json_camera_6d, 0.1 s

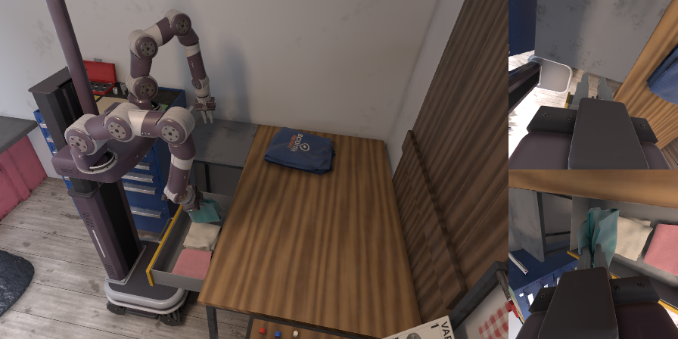R -223 138 1325, 21 28 94, 18 93 -32, 10. L -231 -252 1637, 7 68 73, 100 -4 -6, 20. Base. Camera 1865, 3 -77 -64
{"right": {"position": [-0.223, 0.138, 1.325], "rotation": [0.962, -0.231, -0.147, 0.175, 0.932, -0.316], "gripper": 0.010}, "left": {"position": [-0.231, -0.252, 1.637], "rotation": [0.015, -0.728, 0.685, 0.997, -0.037, -0.061], "gripper": 0.020}, "base": [0.000, 0.000, 0.000]}

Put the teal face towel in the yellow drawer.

{"right": {"position": [-0.222, 0.132, 1.349], "rotation": [0.985, -0.083, -0.150, 0.045, 0.970, -0.240], "gripper": 0.005}, "left": {"position": [-0.231, -0.252, 1.638], "rotation": [0.015, -0.728, 0.685, 0.997, -0.037, -0.061], "gripper": 0.020}, "base": [0.000, 0.000, 0.000]}
